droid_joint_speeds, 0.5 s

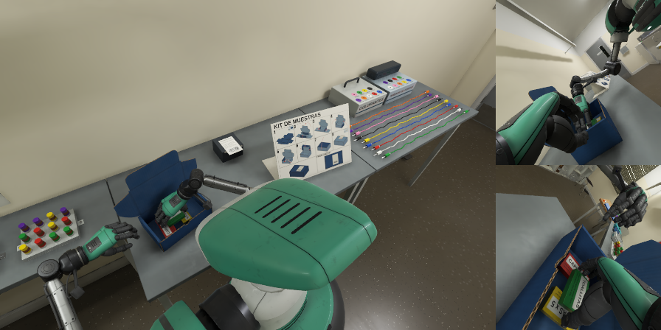R joints 48 23 -43 93 60 -71 -50, 533 -12 831, 27 -1 -96, 4 100 0, 90, tips 15 -4 124, 21 103 124, 4 98 125, -13 98 121, -27 97 106. L joints 35 37 -12 84 118 -87 -76, 488 164 931, 0 -67 -74, 2 74 -67, 26, tips 15 -26 124, 21 -67 125, 4 -67 125, -13 -68 122, -27 -70 109. Torso joints 228. Base. Camera -56 194 1752, 47 -50 -73, -70 -71 3

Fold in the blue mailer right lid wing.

[0.16, 0.04, 0.15, 0.15, 0.19, -0.25, 0.12, 0.10, 0.000, 0.000, 0.000, -0.003, -0.005, 0.000, 0.000, 0.000, 0.000, 0.000, 0.000, 0.000, 0.000, 0.000, 0.000, 0.00, 0.00, 0.00, 0.01, 0.00, 0.00, 0.00, 0.74, 0.000, 0.000, 0.000, 0.000, 0.000, 0.000, 0.000, 0.000, 0.000, 0.000, 0.000, 0.000, 0.000, 0.000, 0.000, 0.000, 0.000, 0.000, 0.000]
